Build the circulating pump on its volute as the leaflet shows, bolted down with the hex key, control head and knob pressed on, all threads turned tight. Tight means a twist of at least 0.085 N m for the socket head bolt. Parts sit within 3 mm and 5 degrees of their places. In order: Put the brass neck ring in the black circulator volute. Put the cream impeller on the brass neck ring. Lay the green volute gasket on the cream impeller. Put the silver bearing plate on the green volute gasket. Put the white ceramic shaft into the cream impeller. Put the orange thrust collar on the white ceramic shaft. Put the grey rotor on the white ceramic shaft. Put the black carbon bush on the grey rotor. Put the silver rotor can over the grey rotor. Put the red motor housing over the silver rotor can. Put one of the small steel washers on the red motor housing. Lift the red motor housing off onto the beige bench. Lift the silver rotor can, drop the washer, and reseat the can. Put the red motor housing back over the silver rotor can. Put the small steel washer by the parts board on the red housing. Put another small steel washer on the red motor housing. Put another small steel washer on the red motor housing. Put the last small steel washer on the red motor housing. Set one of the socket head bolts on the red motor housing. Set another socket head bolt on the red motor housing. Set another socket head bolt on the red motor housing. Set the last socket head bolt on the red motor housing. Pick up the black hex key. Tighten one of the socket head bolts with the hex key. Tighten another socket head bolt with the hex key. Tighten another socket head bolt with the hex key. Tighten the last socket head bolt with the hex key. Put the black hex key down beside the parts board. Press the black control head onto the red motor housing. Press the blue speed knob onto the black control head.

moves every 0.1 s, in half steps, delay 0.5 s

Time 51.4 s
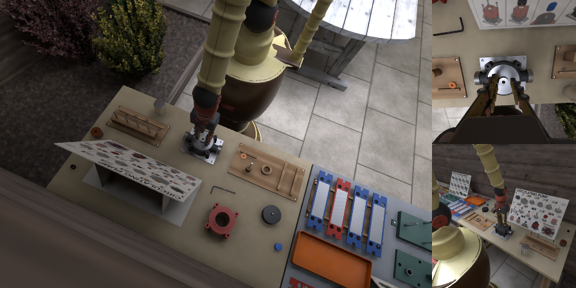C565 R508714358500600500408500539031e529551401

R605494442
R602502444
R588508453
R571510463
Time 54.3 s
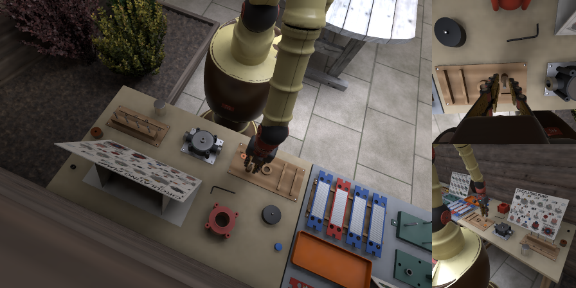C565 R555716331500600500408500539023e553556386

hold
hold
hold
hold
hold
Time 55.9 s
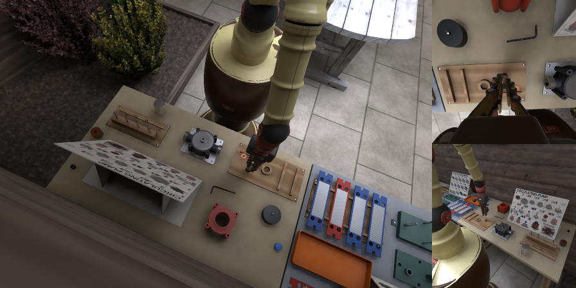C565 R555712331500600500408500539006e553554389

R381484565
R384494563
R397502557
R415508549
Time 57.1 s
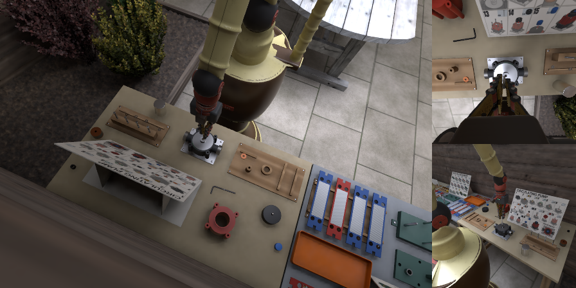C565 R508698356501600500408501539006e534543412

hold
R499500503
R501502502
R501506502
R501508502
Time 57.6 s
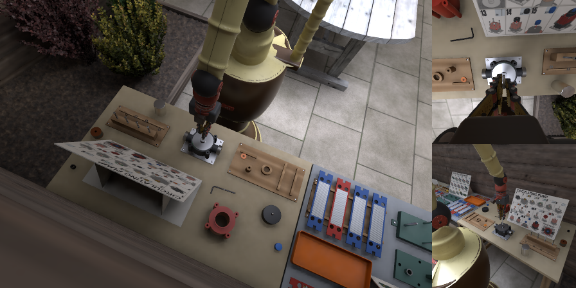C565 R507698356500600500408500539006e534544411

R501510502
R499508503
R499508503
R499510503
R499510503
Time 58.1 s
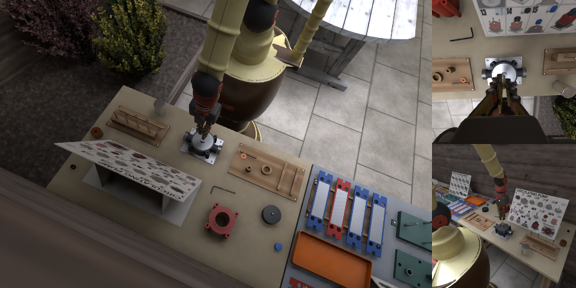C565 R507699356500600500408500539006e534544411

R499510503
R499508503
R499508503
R501508502
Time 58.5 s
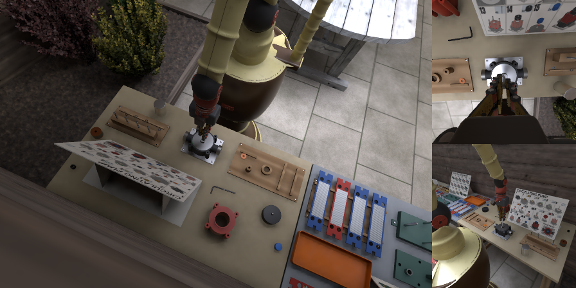C565 R507702356500600500408500539006e533545409

R501510502
R499510503
R499508503
R499508503
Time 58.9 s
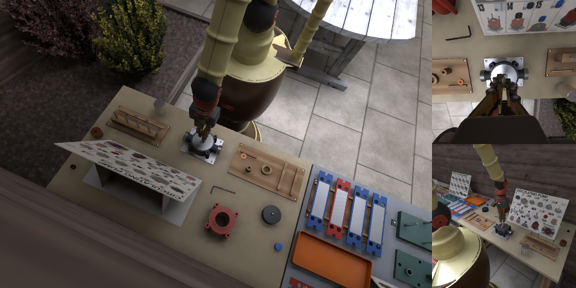C565 R507705356500600500408500539006e532546407

R499506503
R499504503
R499498503
hold
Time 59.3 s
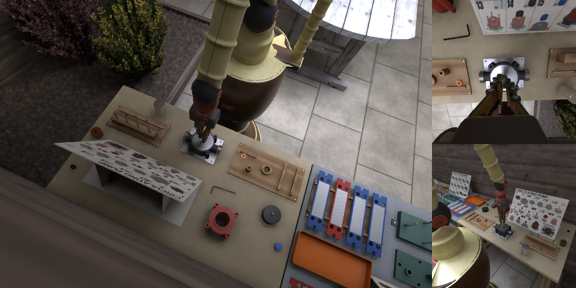C565 R507707356500600500408500539006e531548405

hold
hold
hold
hold
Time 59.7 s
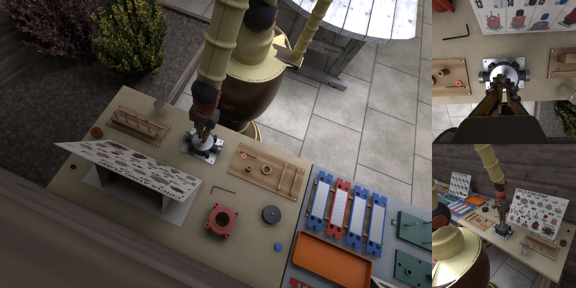C565 R507708356500600500408500539006e530548404

R502498504500500500510
hold
hold
R499498503
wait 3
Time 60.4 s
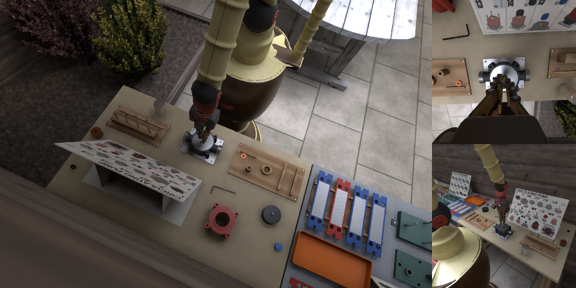C565 R507708356500600500408500539006e531548405

hold
hold
hold
hold
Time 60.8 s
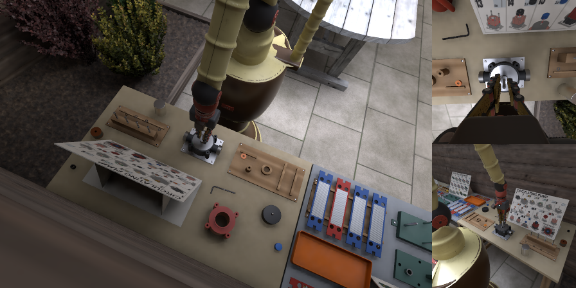C565 R507708356500600500408500539016e531548405

R499480503
R501462502
R512444501498502501500
R529444496500508500516
R565466486500516500500
R597500478500524500500
R612534473500530500500
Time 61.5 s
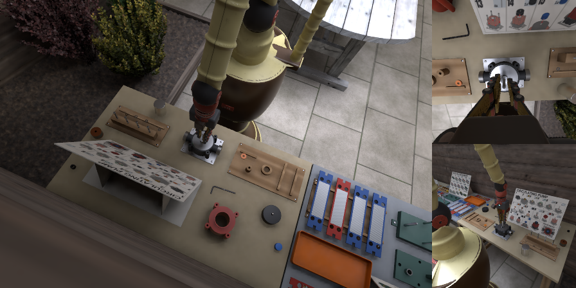C565 R507707356500600500408500539016e531548405

R612556473501530497500
R603576477501528497500
R593584483498524496500
R575580488496520497500
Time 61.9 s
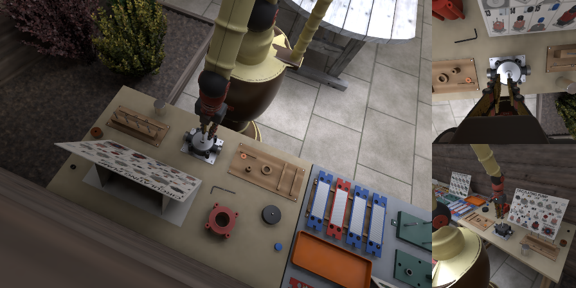C565 R514697355500600499410500544016e537543412

R556568491496514497500
R536548495498510496500
R521532498
R509514500
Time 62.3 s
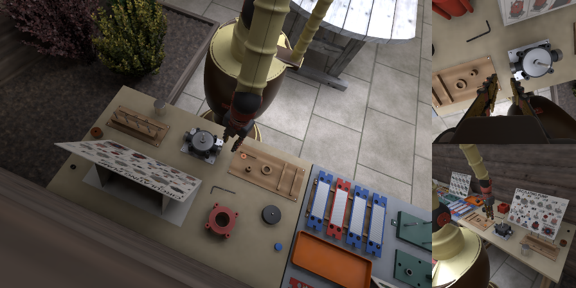C565 R536708349498600501421498562032e545548401

hold
hold
R499498503
hold
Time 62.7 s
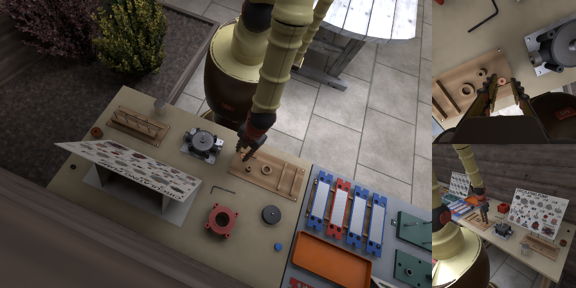C565 R549722346499600501429499570032e550557389

hold
hold
R499508503500496500500
R497520504500492500500
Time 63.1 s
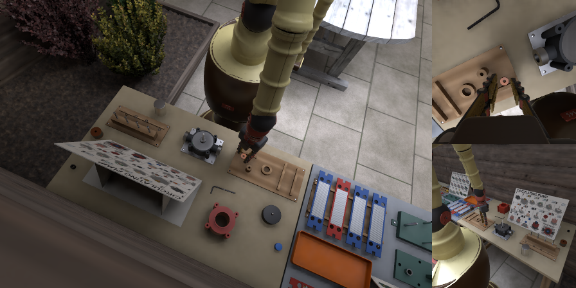C565 R550724346500600500429500570032e550558387

R496524502
R498518501
R499508503
R500502504
R500502504500498500490
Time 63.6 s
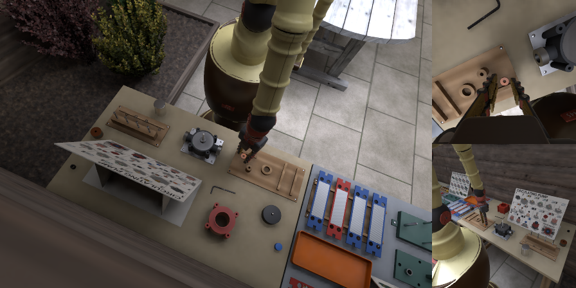C565 R550725346500600500428500570032e550559387

R500502504500498500490
R500502504500500500490
hold
hold
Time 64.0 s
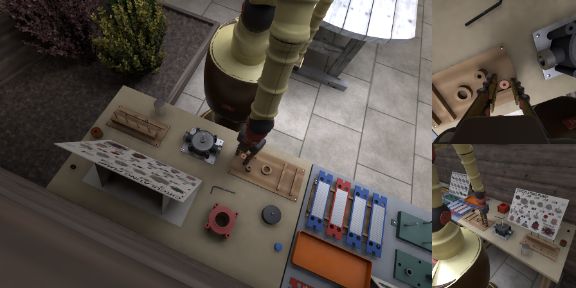C565 R550729346500600500427500568032e550562384

R499502503498500501484
hold
hold
hold
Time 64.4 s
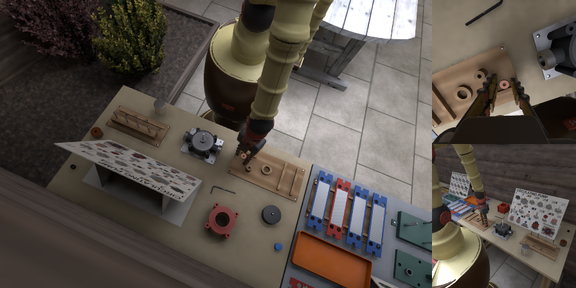C565 R550729346500600500426500567032e550562384

hold
hold
hold
hold
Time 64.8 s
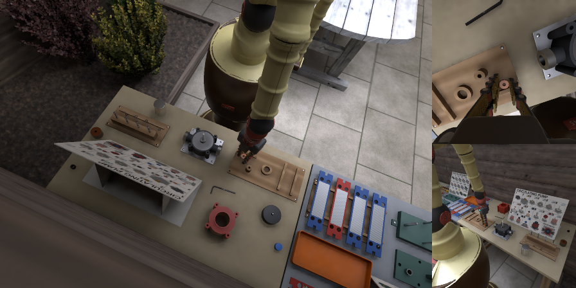C565 R550729346500600500426500568022e550562384

hold
hold
hold
R497488504
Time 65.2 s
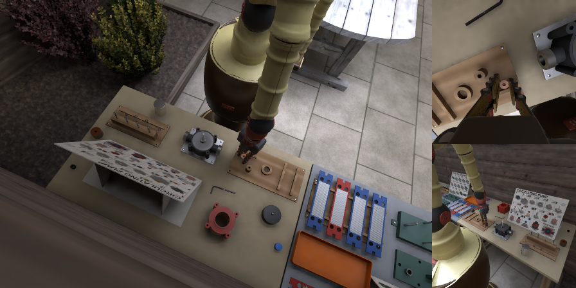C565 R550729346500600500426500568021e550562384

R496472505500498500500
R483450507500496500500
R465436511500492500500
R441424517500488500500
R422418519500484500500
R409420521503480501500
R404426524503478501500
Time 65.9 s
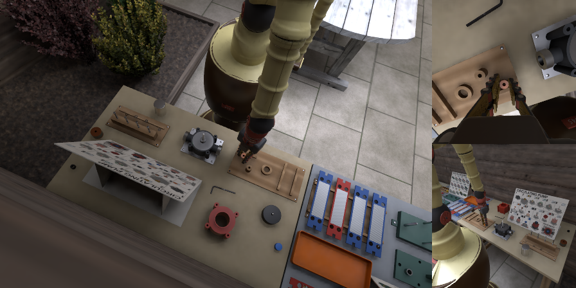C565 R550727346500600500426500567021e550560385

R399436524502478504500
R400446525502478504500
R410466523502480504500
R424486520501482502500
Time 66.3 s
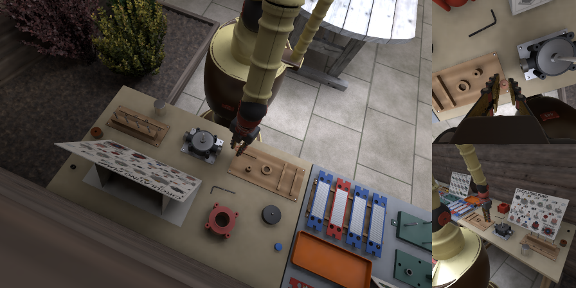C565 R539713349501600499421501561021e545550398

R448504514501488502500
R468508508501494502500
R487506505
hold
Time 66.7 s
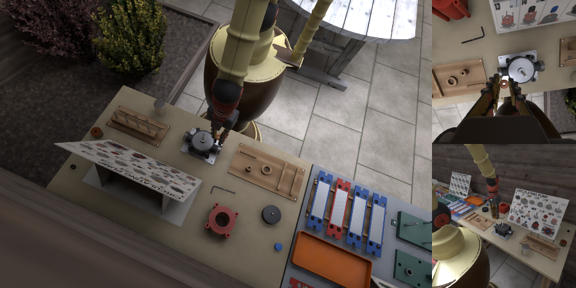C565 R519700353501600499412501548021e538544410

hold
hold
hold
hold
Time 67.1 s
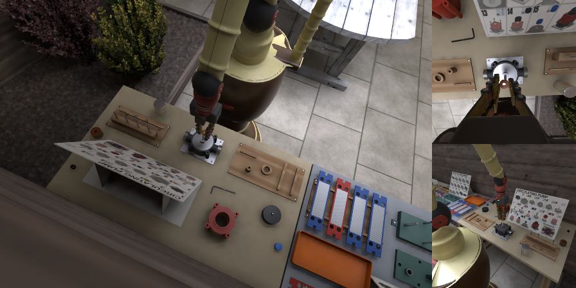C565 R507699356501600500408501540021e534544411

hold
R498498501504498500500
R498500501512498496500
R499504498519500492500
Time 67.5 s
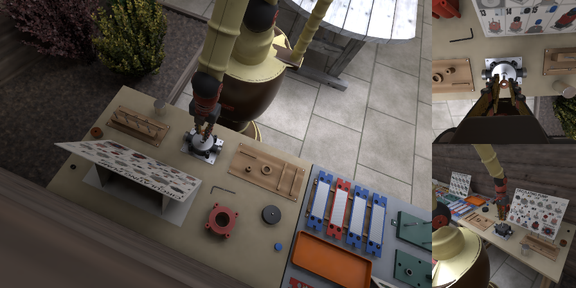C565 R507699356500600500408500539021e533544410

R498506496525500491500
R496506497527500490500
R497506499522500491500
R498506501515500494500
R500506504508500498500
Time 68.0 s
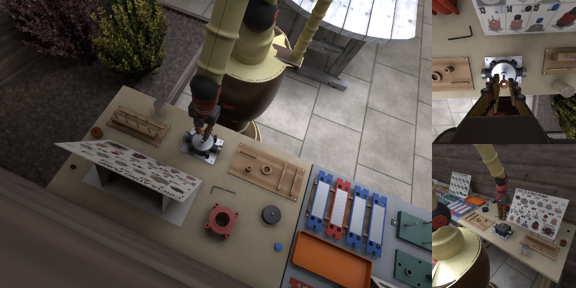C565 R507700356502600505408500539021e533545408

R502506504
R502508504
R499510503
R499510503
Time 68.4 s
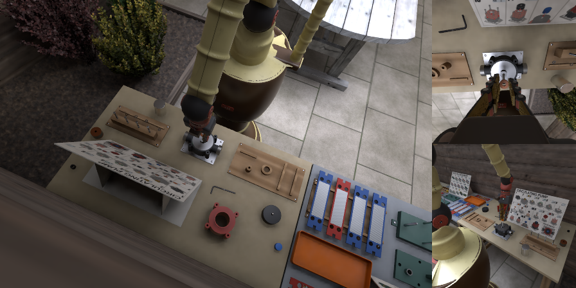C565 R506702354508597522408499539021e528550398

R499508503
R500508504
R500510504
R499510503
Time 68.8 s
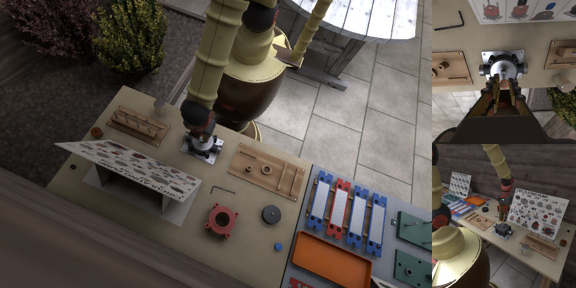C565 R507704355509597524408499538021e527552395

R499510503
R499510503
R499512503
R499512503
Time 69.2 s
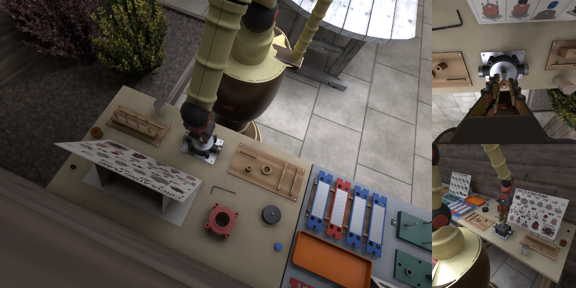C565 R507706355509597524408499538021e526553394

R499510503
R499510503
R499510503
R499510503
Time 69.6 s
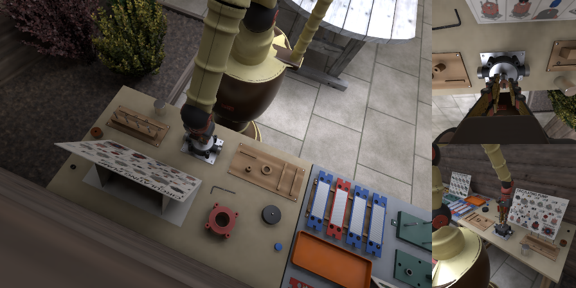C565 R507708355509597524408499538021e526554392

R499510503
R499510503
R499508503
R499506503
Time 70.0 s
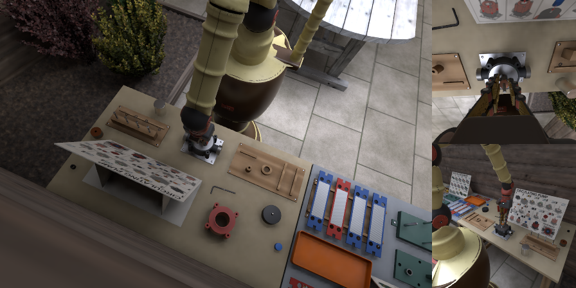C565 R506711355509597524408499538021e525556391

R501506502
R499498503
hold
hold
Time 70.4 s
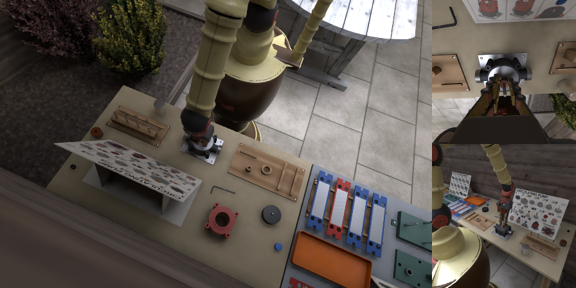C565 R506713355509597524408499539021e524557389

hold
hold
hold
R501496502500500500511
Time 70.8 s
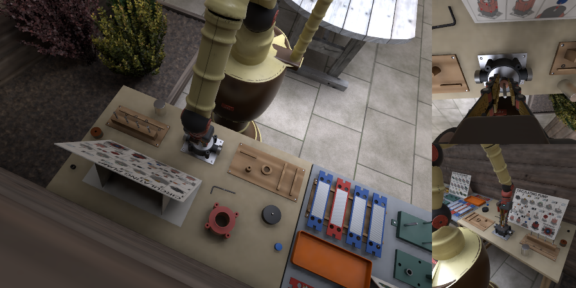C565 R506714355509597524408499538021e524558389

hold
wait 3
R499498503
hold
hold
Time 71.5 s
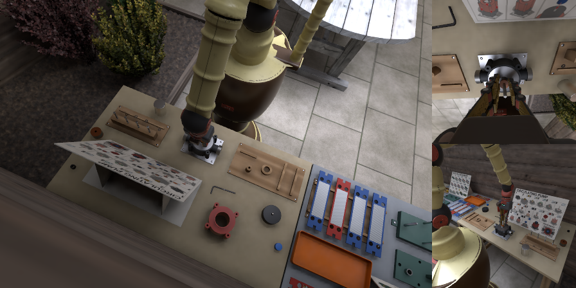C565 R507714355509597524408498539021e524558389

hold
hold
hold
hold
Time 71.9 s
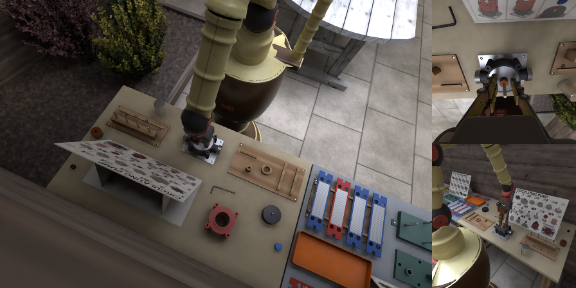C565 R507714355509597524408498538032e524558389

R499480503
R499462503
R499440503
R497430504
R478436505497500499500
R452454507497500499528
R415474511496500500500
R387484512495500503500
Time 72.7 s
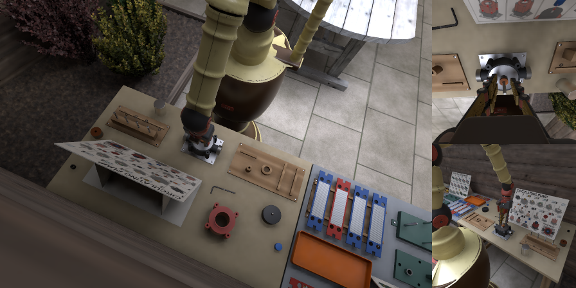C565 R506710355509597524408498538032e525555391

R370496514493500504500
R368502515491500505500
R369508517491500505500
R369510517492498506500
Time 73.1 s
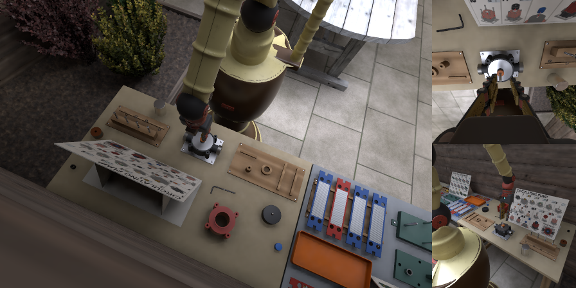C565 R502698356509597522408499538032e526549399

R371516516492498506500
R370520514492500506500
R371524514492500506500
R371526514492500506500
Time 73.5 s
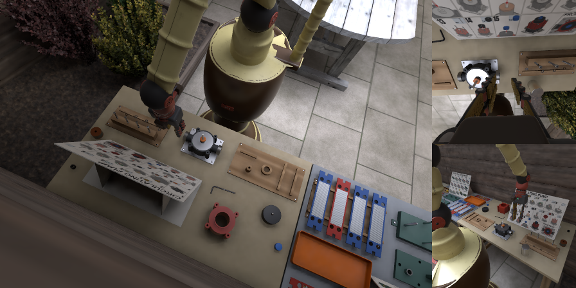C565 R477697358508598517408501539040e515551401

R374530514492500506500
R376534513490500507500
R380542513492500506500
R387544512492500506500
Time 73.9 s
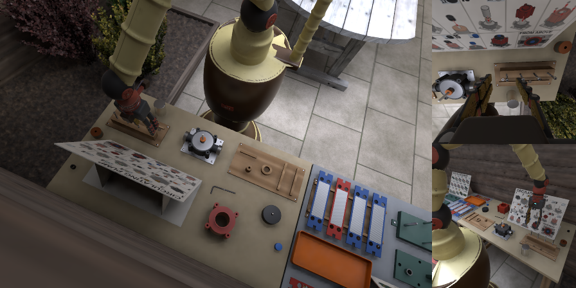C565 R450701361506599512408501538060e501557402

R404546510492500506500
R425542508494498506500
R451532506496498505500
R472520503497500504500
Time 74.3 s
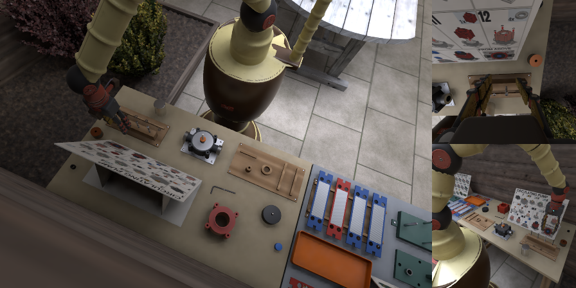C565 R423708364504600506408501539060e486567403

R489508501
hold
hold
hold
